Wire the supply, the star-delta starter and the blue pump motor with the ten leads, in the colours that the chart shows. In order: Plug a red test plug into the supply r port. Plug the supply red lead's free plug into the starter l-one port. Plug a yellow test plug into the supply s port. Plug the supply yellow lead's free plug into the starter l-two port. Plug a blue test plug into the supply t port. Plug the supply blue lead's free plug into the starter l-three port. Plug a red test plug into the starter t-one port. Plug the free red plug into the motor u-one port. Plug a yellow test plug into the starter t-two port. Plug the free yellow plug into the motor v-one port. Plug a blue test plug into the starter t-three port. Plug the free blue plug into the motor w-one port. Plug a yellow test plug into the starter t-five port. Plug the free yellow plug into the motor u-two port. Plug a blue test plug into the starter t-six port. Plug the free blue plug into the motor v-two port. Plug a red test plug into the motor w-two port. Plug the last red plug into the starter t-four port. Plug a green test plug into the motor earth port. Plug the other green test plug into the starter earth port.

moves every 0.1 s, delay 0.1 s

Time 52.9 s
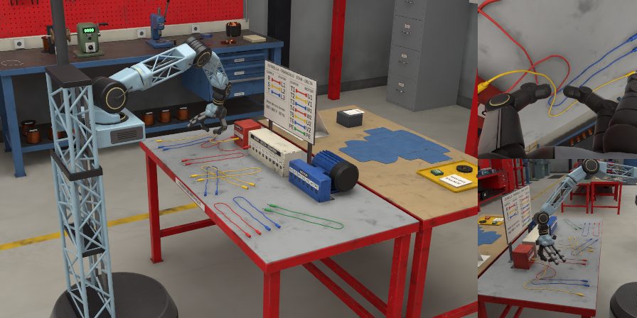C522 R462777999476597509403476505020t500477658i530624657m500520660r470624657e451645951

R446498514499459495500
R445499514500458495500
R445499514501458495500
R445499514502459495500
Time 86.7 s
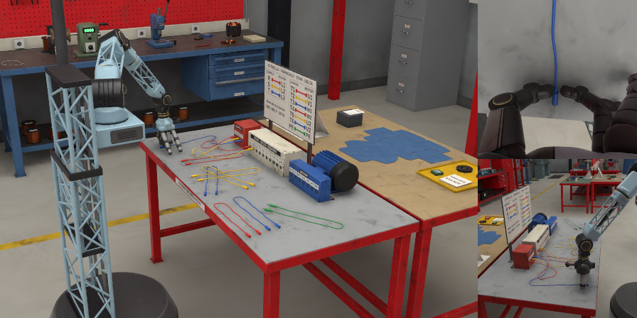C522 R401798999502600498553497415009t500482658i530624657m500514660r470621660e351642985

Rt500504500m500495500
Rt500504500m500495500
Rt500501499i500499501m500497498
Rt500503498i500496503m500492495r500499500
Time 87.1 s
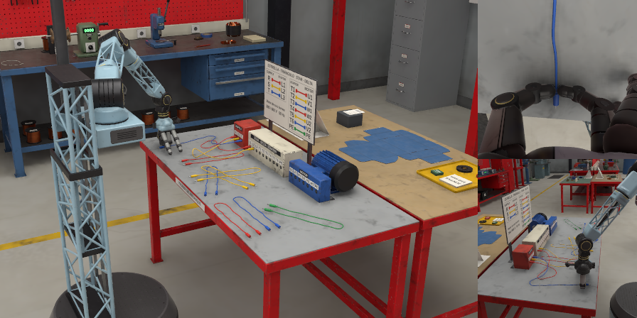C522 R401798999502600498553497415001t500485658i530624657m500510661r470621660e351642985

Rt500508495i500493505m500486491r500496504
R500499500t500507497i500492506m500488494r500493505
R500494500t500504499i500494505m500493497
R500488500t500503499i500497503m500496498r500497502
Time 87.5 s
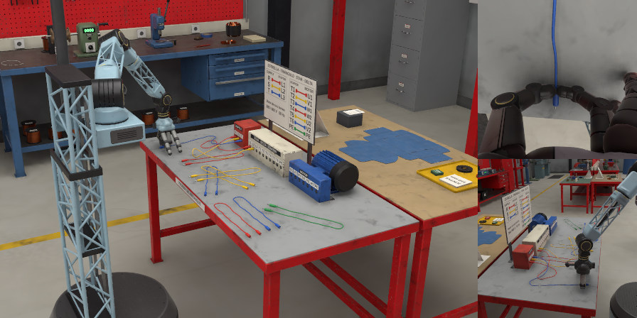C522 R401798999502600498553497415000t500486657i530618661m500507659r470616664e351642985

R500480500i500497502m500495498r500496502
R500475500t500503498i500496503m500494497r500497502
R500479499
R501486500t500504498i500497503m500493496r500498502
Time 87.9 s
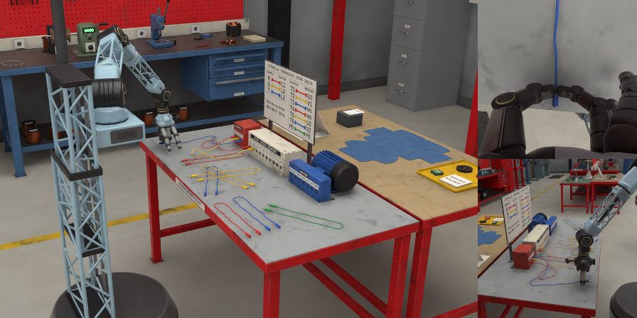C522 R401791999502600498553497415000t500486658i530614665m500507660r470611667e350636983

Rt500505498i500496503m500492496r500497502
Ri500494504m500491495r500496502
Rt500506497i500494504r500497502
Rt500507497i500494503m500490494r500496502
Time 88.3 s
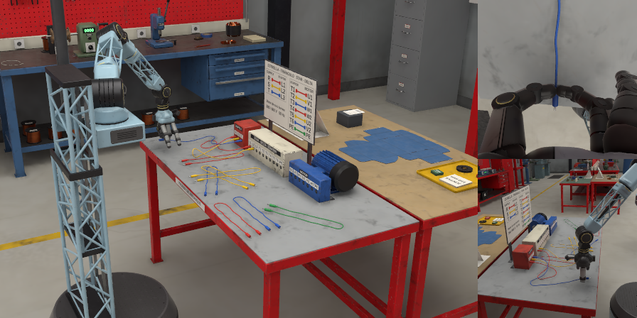C522 R401787999502600498553497415000t500486658i530609669m500507660r470608670e350634982

R502498498500499500500t500507496i500495503m500489493r500495503
R508496495499493499500t500508496i500495503m500488493
R517492490499485499500i500495502m500487492r500495503
R528488483498474498500t500508495i500495502m500486491r500495503
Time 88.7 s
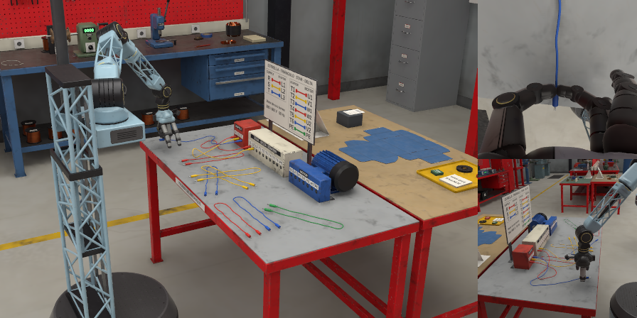C522 R403786999503600497556496417000t500487658i530603672m500507660r470603672e350633982

R538486478498465497500t500509495i500495502r500495502
R543487474498460497500
R547490472498459496500i500497502r500497501
R548494471498458495500
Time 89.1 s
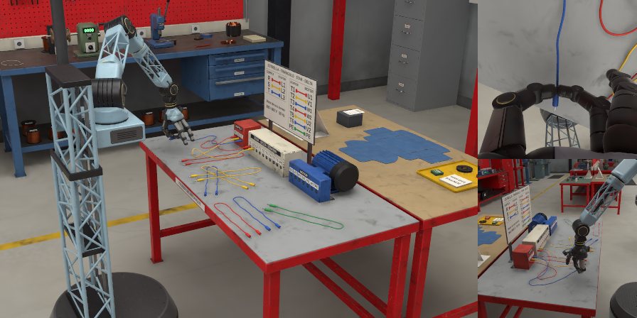C522 R418781999508600498588492453000t500487658i530597675m500507661r470597675e362624980

R546497472499459495500
R543498474500463496500
R540498476501467497500
R536498478501469497500
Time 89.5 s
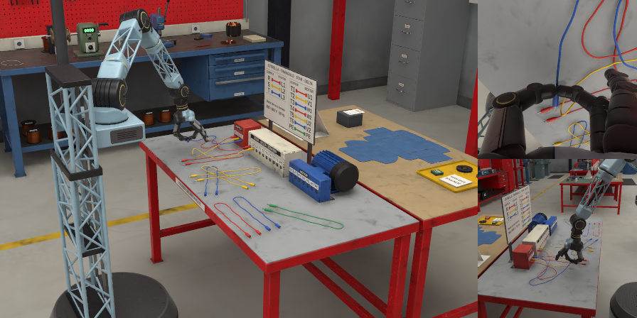C522 R437780999514599503598485511000t500487658i530595676m500507661r470596676e383615974

R534499479501471497500e551487478
R532499479502472498500e550490477
R532499481502473499500r500499501e550491474
R531498481502474499500e552494471
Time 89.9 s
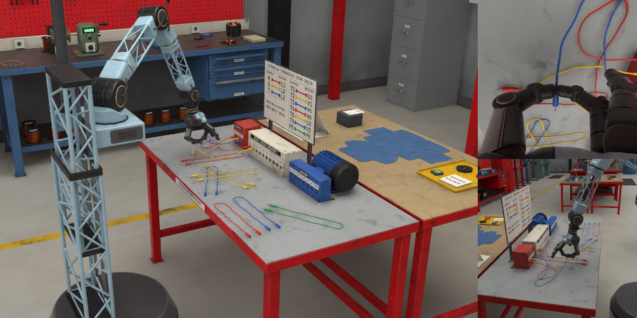C522 R452779999515598512583481552000t500487658i530595676m500507661r470596676e405609965

R530499482502476499500e553496468
R528499482502477499500e552498466
R528499483502477499500e551500464
R528499483503477500500e549502462
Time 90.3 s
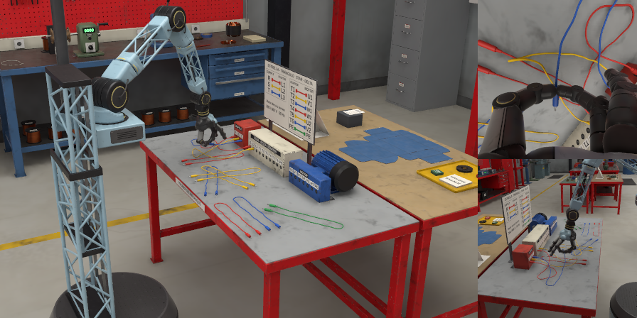C522 R465779999512597520558477579000t500487658i530595676m500507661r470595677e426607953

R528499484503477500500
R529500483503475500500
R531500481503475500500e546509456
R532500480503475501500e539511460
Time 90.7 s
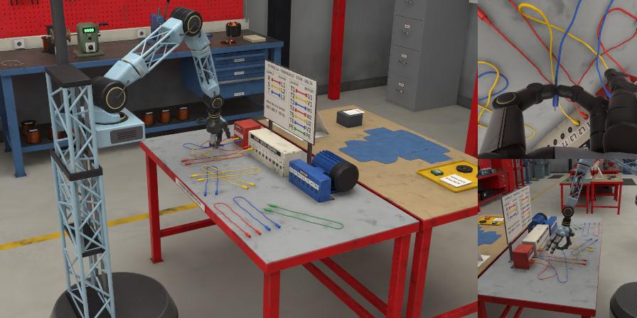C522 R476778999505596526527474593000t500487658i530595676m500507661r470595677e445609937

R533499482503473501500e537514461
R537501482503470501500e540521458
R542504482503467502500e541529457
R546511490503470502500e536540469
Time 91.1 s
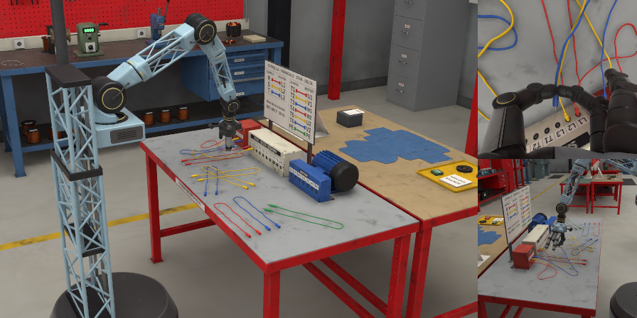C522 R490778991493595529488470595000t500487658i530595676m500507661r470595677e461615920

R547519503503476502500
R538521510502485501500
R526515510501493500500
R514507506
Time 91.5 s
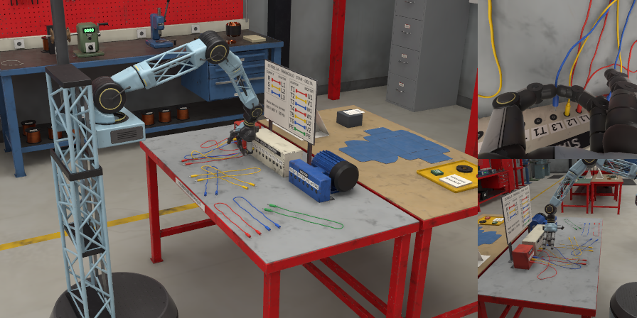C522 R509785991480594528456466583000t500487658i530595676m500507661r470595677e474633912

hold
hold
hold
hold
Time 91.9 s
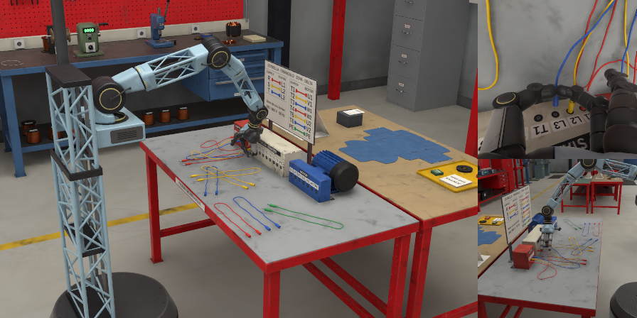C522 R512787992479594528454466582000t500487658i530595676m500507661r470595677e475638913

R502500501
R503500502
R504501503
R504501503
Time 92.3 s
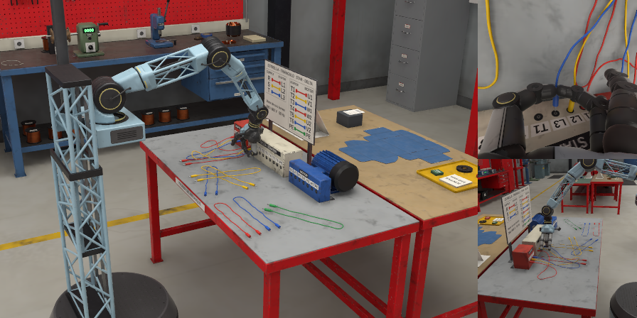C522 R513787993480594528454466582000t500487658i530595676m500507661r470595677e475638914

R504502503
R504502503
R504502503
R504502503
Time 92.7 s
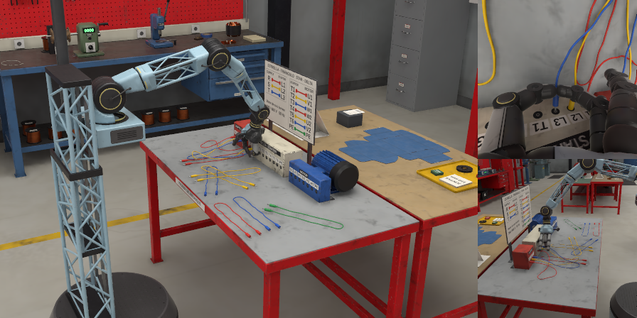C522 R515787994480594528454466582000t500487658i530595676m500507661r470595677e475640914

R504500502501499498500
R503497502503498495500
R503495501505498493500
R503494501505497492500
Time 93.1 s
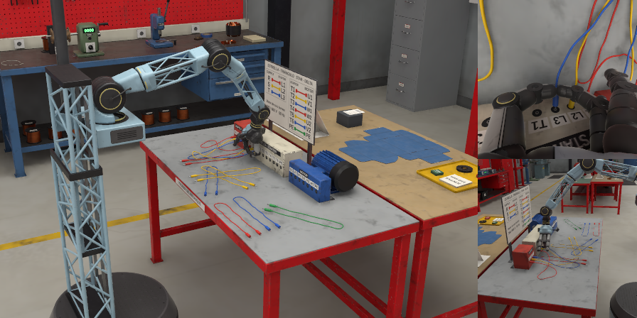C522 R516788995482594529452466581000t500487658i530595676m500507661r470595677e475640914

R503494501504498493500
R503495502
R503498502
hold
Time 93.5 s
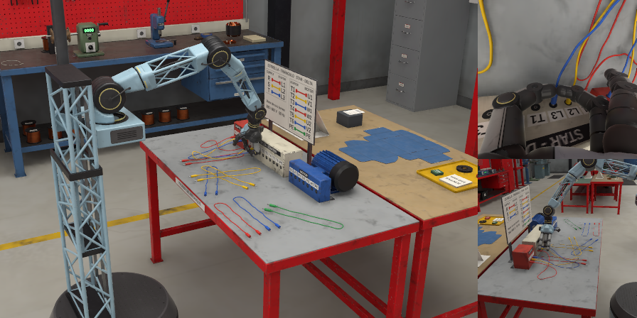C522 R517786995489594533447466578000t500486659i530595676m500507661r470595677e475637911

R502498501
hold
hold
hold
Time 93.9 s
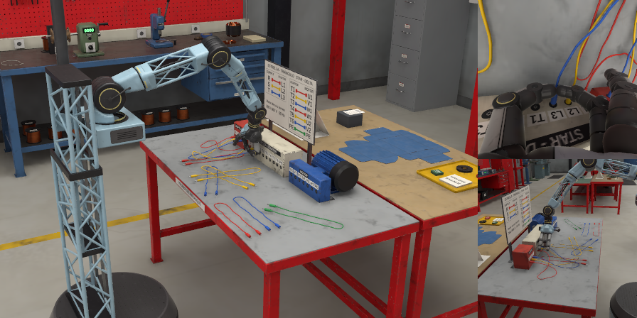C522 R517787995489594534447466578000t500486659i530595676m500507661r470595677e475637912

R503498501
R504498502
R506498503
R508498504
R509497504
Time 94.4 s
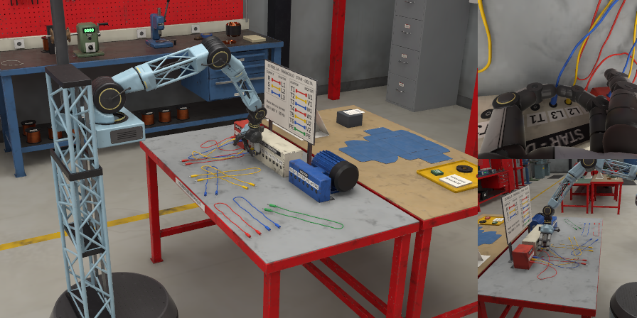C522 R517787996489594533447466578000t500486659i530595676m500507661r470595677e476637912

R510497504
hold
R504498501
R502498500
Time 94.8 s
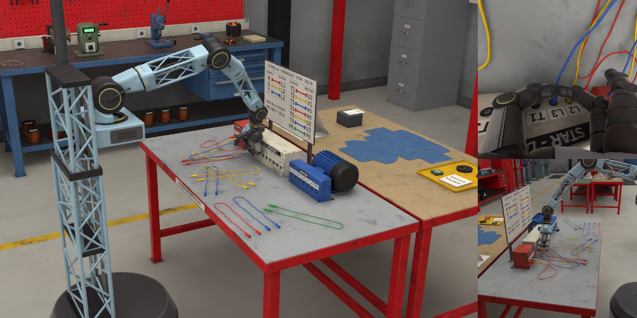C522 R518787996489594533447466578000t500486659i530595676m500507661r470595677e476638912

hold
hold
R500500500500500500500
hold
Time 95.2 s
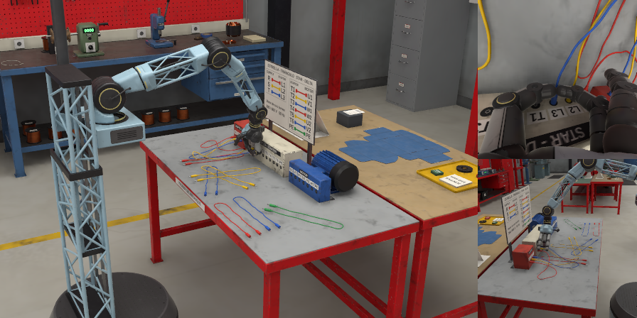C522 R518787996489594534447466578000t500486659i530595676m500507661r470595677e476638912

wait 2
Rt500509494i500501499m500486491r500501499
Rt500504496i500510495m500494495r500510495
Rt500495499i500520488m500506498r500521487
Rt500491500i500526483m500513499r500522486
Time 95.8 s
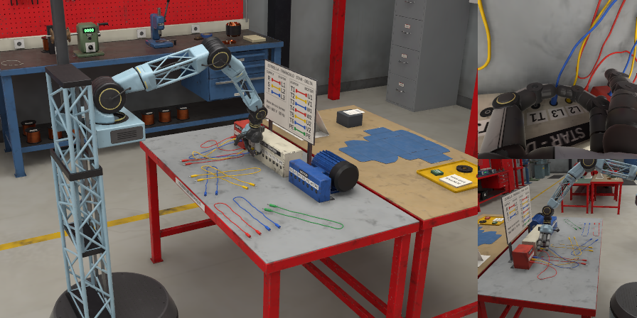C522 R518787996489594533447466578000t500486659i530597675m500507661r470597675e476638912

Rt500490501i500519487m500514500r500519486
Rt500492500i500511491m500510501r500512491
Rt500497500i500505496m500503501r500507494
hold
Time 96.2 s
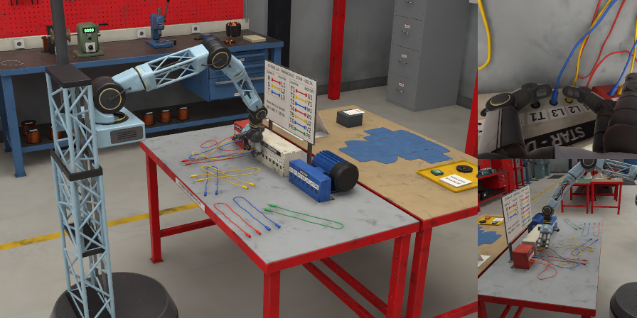C522 R518787996489594534447466578019t500478659i530623658m500520660r470621659e476638912

R500497499i500504496
R501489496t500501500i500502498
R497481493499500500500
R483475493494502501500i500503498
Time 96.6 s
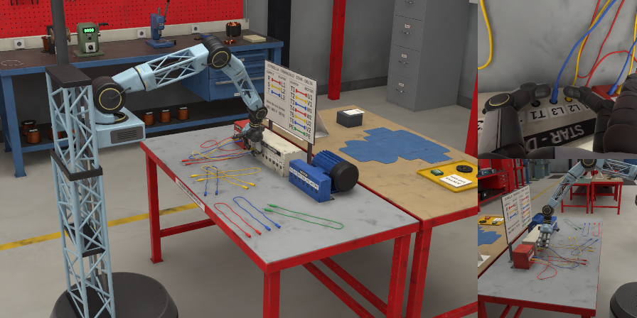C522 R518785995489594534447466578020t500477658i530623658m500520660r470624657e475636911

R470476495489508502500
R461484500490522503500i500501498
R460493500493534502500
R463498499495540501500
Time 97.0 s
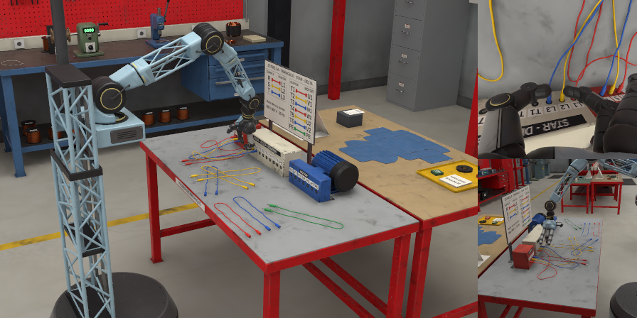C522 R507776993491596525461473588020t500477658i530624657m500520660r470624657e466621919

R465498500496540501500i500501500
R467499500497539501500i500500501
R470499499497537500500i500500501
R472499499497535500500
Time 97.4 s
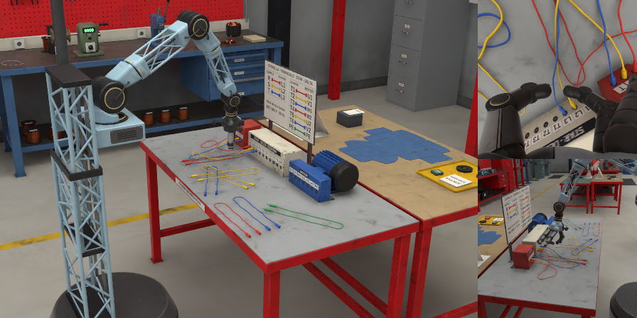C522 R493775993503598521519478596020t500477658i530626656m500520660r470624657e449610934

R472500501498534501500
R473500501498533501500
R475500500498532501500e447499538
R474499501498532500500e445502537
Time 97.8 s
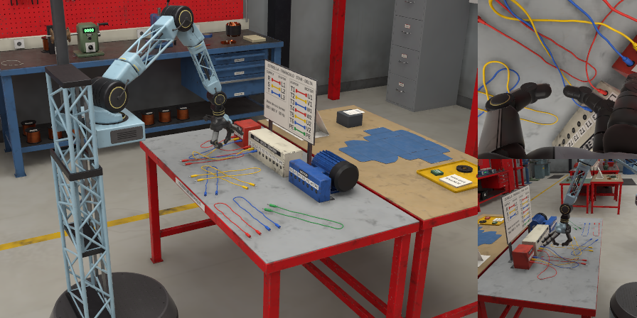C522 R481775992511598515565482574020t500477658i530623658m500520660r470624657e430606949

R473500500498532501500e445505535
R474500500499533501500e445508533
R474501500499534501500e444511531
R472501501499535502500e444513528
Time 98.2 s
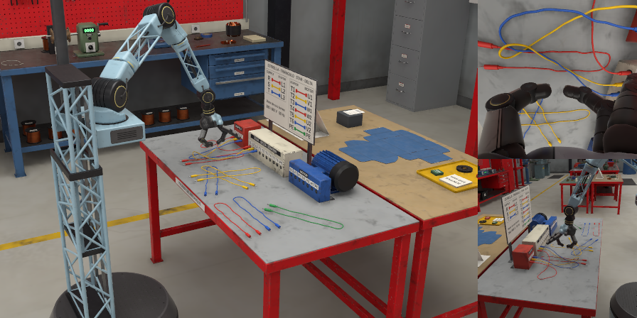C522 R470775992515599507593484534020t500477658i530623658m500520660r470624657e408607962

R471501501499537502500e445515525
R470501500499539502500
R469502499499540502500
R470502500500540501500
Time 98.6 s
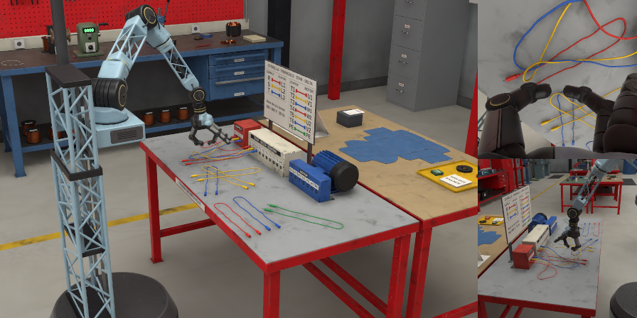C522 R458775992513599499597487479020t500477658i530623658m500520660r470624657e385612972

R470503500501540501500
R471505499501540502500
R472507499501539502500e469517509
R474508499501537501500e473516507
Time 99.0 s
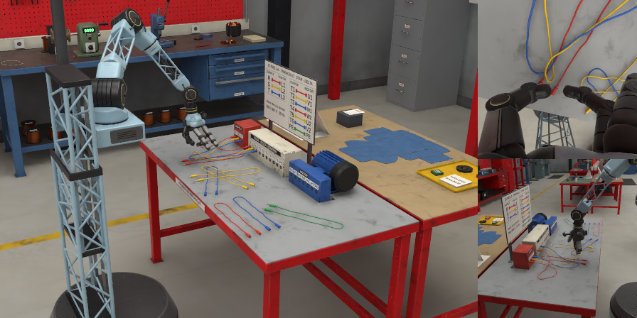C522 R445777992508599493568490427020t500477658i530623658m500520660r470624657e368618977

R479508499501531501500e480512505
R486506499501522501500
R493504499501512500500
R497502499500504500500
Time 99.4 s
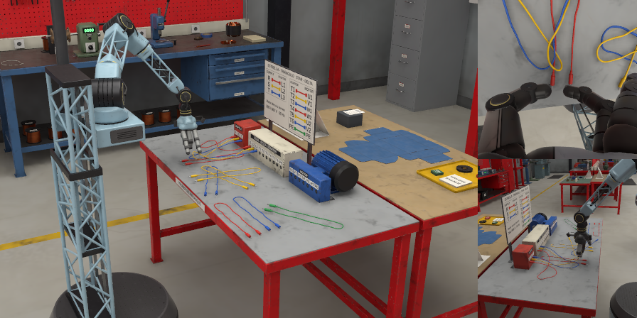C522 R436780992503600492528492404020t500477658i530623658m500520660r470624657e359624980

hold
R500500500
hold
R499503500t500497500m500503500
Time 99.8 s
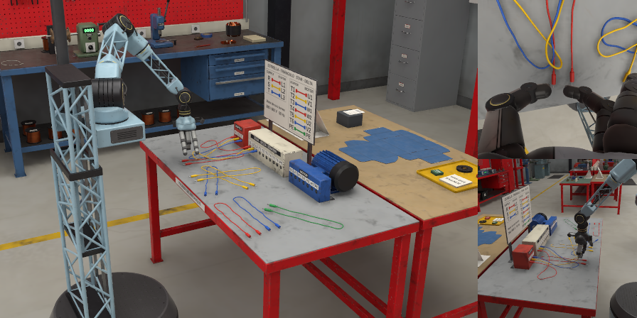C522 R435780992502600492525492403020t500477658i530623658m500520660r470624657e358624980

R499509500
R497518499500499500500
R496528498500498500500
R496531498
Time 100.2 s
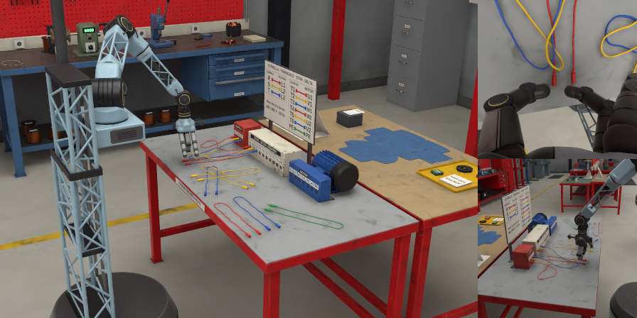C522 R434784992502600492525492404025t500475658i530623658m500523660r470624657e359626981

R497527499501499500500e506519506
R500520501e505515505
R505512501e507510503
R508507502500500500500
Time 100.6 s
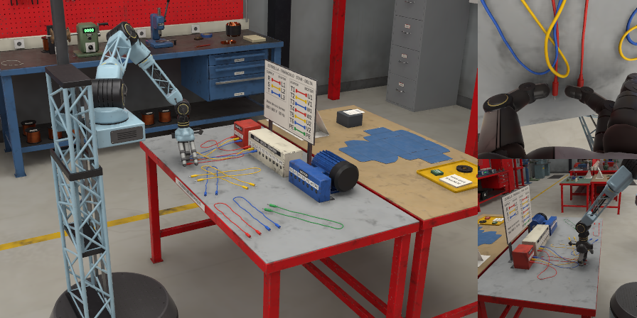C522 R433796992503600493527492404025t500475658i530623658m500523660r470624657e362635984

R508505502
R506502502
hold
hold
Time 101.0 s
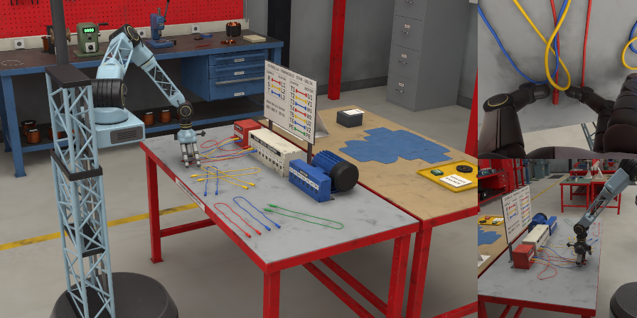C522 R436798992502600493527492404024t500475657i530623658m500523660r470624657e365637984

Rt500498501
hold
hold
Rt500503501m500497500
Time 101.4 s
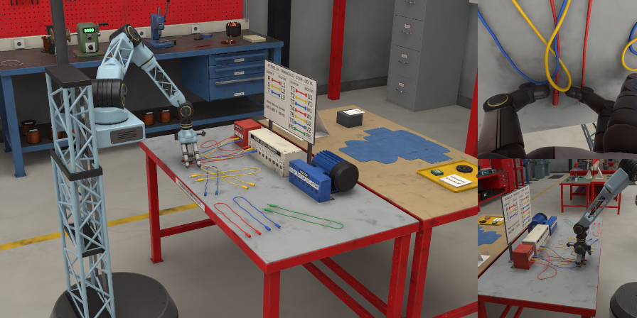C522 R436798992503600493527492404025t500475657i530623658m500523660r470624657e365637984

Rt500504501m500495500
Rt500504501m500495500
Rt500504501m500495500
Rm500495500
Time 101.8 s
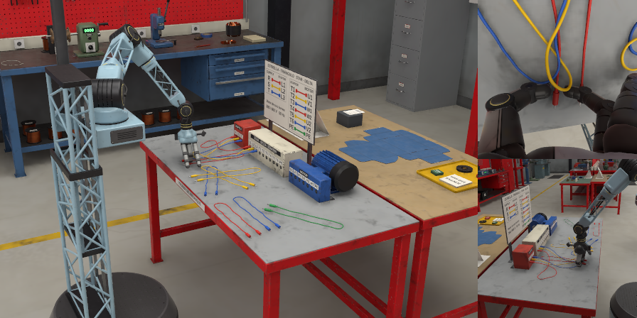C522 R436798993503600493527492404018t500478657i530623658m500519660r470624657e365637984

Rt500503500m500495500
Rt500503500m500495500
Rt500504500m500496500
Rt500504500m500496501
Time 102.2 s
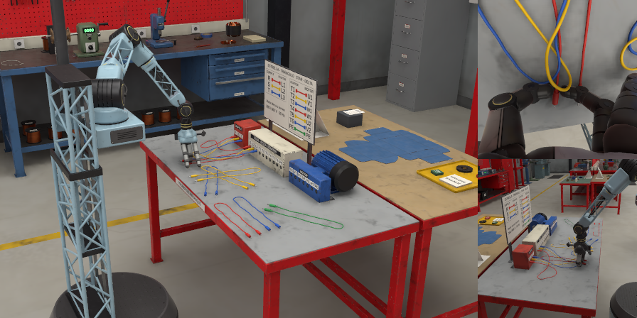C522 R436798992503600492527492404009t500481658i530623658m500514660r470624657e365637984

Rt500504500m500496501
Rt500504500m500496501
Rt500501499m500498499r500500501
Rt500503498i500499501m500495497r500497503
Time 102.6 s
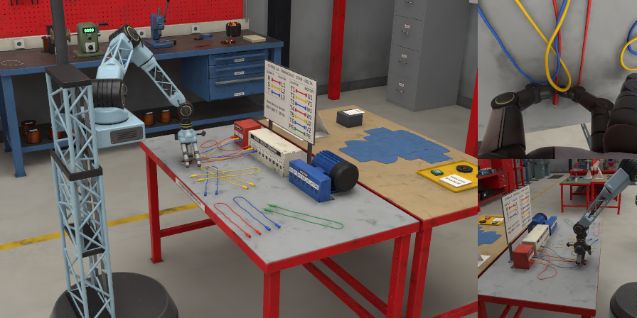C522 R437798992503600492527492404001t500485658i530623658m500509660r470624657e364637984

Rt500504498i500497503m500494497r500494505
R500500500i500495504r500493506
R500495500t500505498i500495504m500494497r500492506
R500487500i500495504m500493496r500492506
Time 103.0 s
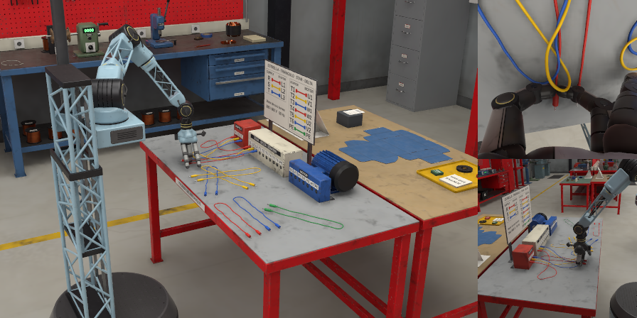C522 R436798992503600492527492404000t500486658i530620661m500508659r470620661e364637984

R500477500t500505497i500494505m500492495r500492506
R500476499i500493505m500491495r500492505
R500481500t500506497i500496503m500490495r500492505
R500489500m500490494r500494504
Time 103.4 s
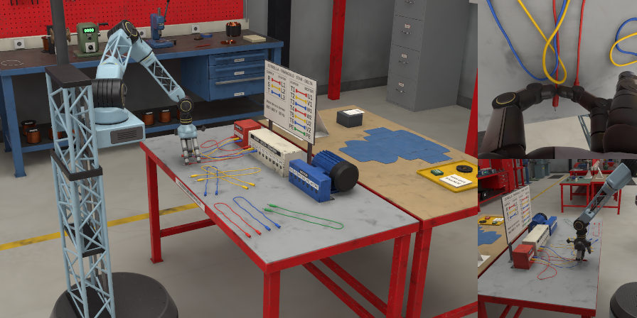C522 R436790992503600493527492404000t500487658i530613666m500508660r470610668e363631982

R500495500t500507496i500497502m500489493r500493504
R500498499t500508496m500488493r500494503
Ri500496503m500487492
Rt500508495i500496503r500495502
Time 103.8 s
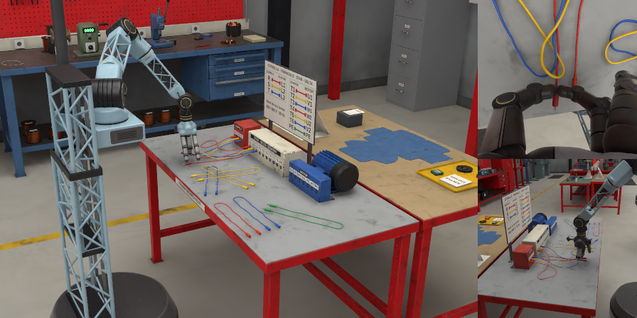C522 R436787992503600493527492404000t500487658i530610669m500508660r470602673e362628981

Rr500495502
Ri500499500r500496502
R504496495500497500500
R508491489500493500500e506491497
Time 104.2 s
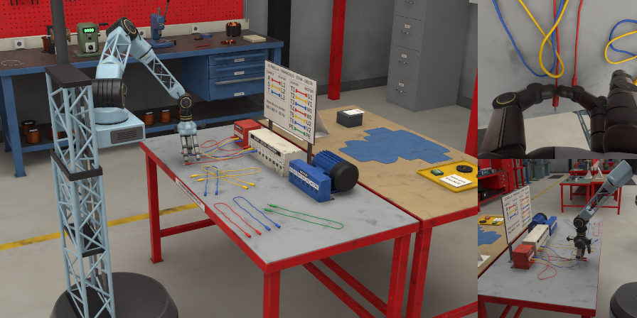C522 R436787992503600493527492404000t500487658i530606672m500508660r470596675e362628981

R516482480500486500500e513481493
R523475472500479500500
R529475472499471500500
R531480476498464499500
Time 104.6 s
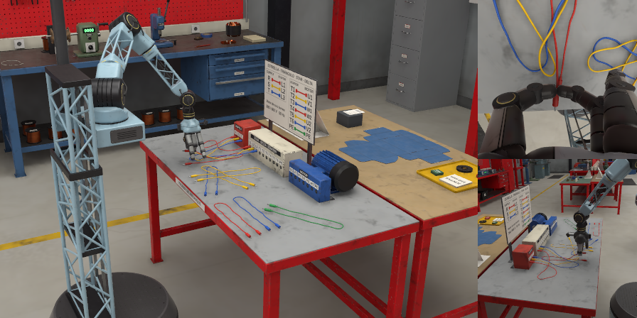C522 R443780985504600494546492411000t500487658i530601674m500508660r470595676e369620978

R530487484497461498500e530479486
R529492491498460497500e531483486
R527496495498460497500
R526498497499461497500
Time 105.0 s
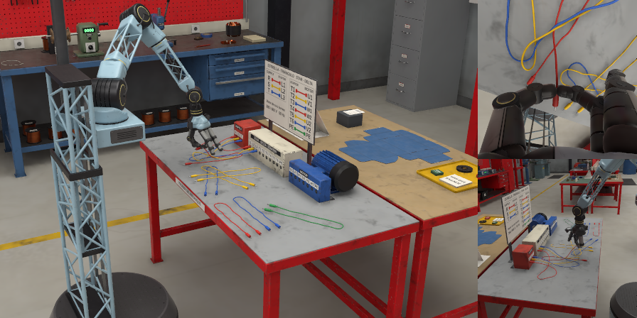C522 R456774977510599495586489450000t500487658i530601674m500508660r470596676e383610972

R524500499500464497500
R521500500500468497500
R519500500501470497500
R517500500501472498500e548489470
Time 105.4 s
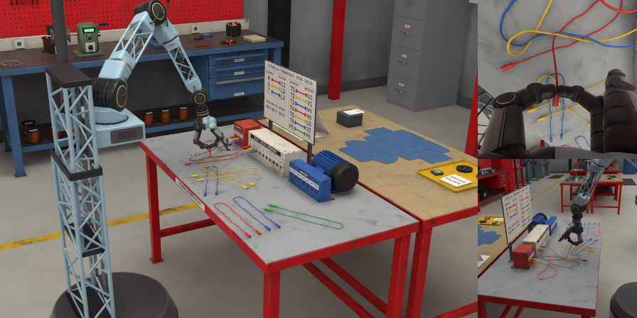C522 R466774977516599501599484502000t500487658i530601674m500508660r470595676e402603963

R518500499502474498500e546492470
R517501500502475498500
R517501500502474498500
R519501499502473499500e546498463
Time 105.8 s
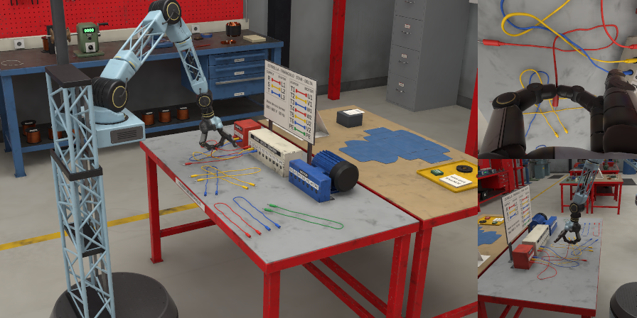C522 R474774977518598510589480541000t500487658i530601674m500508660r470595676e420600951

R520500499502472499500e543501464
R519501499502471499500e543503462
R519501499503471499500e543505461
R522501499504469500500
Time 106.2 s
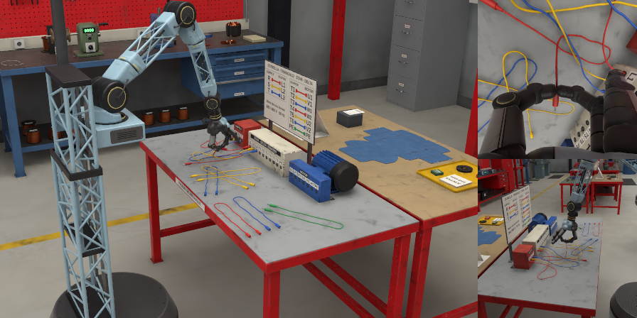C522 R482774977514597518564477573000t500487658i530601674m500508660r470595676e438600937

R524501500504466500500
R526502500504463501500
R528503501504461501500
R530506501504460501500
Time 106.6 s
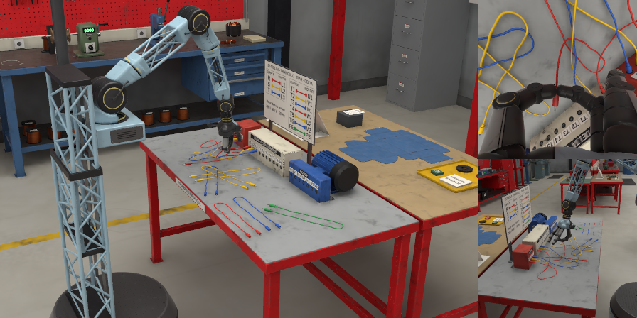C522 R492775977503596528520472594000t500487658i530601674m500508660r470595676e454605921

R533509503504460502500e532535479
R535515507503465502500
R536523513502474502500
R532525514501484501500
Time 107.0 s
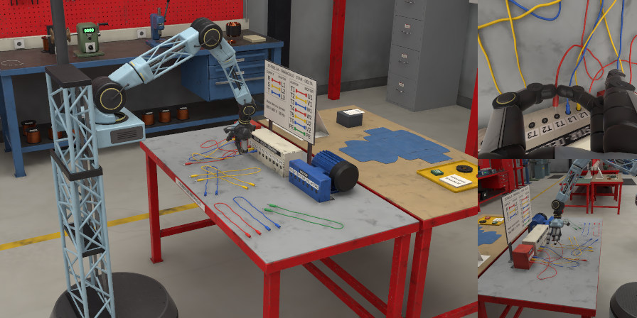C522 R505778979485595529466468588000t500487658i530601674m500508660r470595676e467619913

R525519511501494500500
R515509507501499500500
R506503503
hold
